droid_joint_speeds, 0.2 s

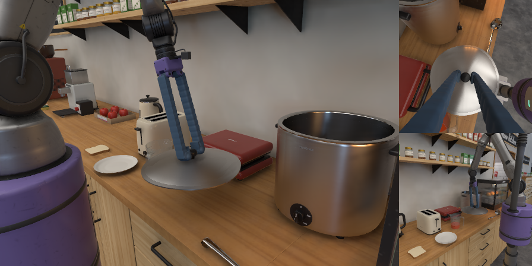R joints -13 25 136 -40 25 130, 499 -2 211, 4 -27 -96, -98 -18 1, 42. Torso joints 388. Camera -54 -692 568, 62 72 -32, 75 -66 -4

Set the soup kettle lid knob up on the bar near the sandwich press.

[0.00, 0.51, -0.02, -0.59, -0.30, 1.02, 0.92, 0.000]
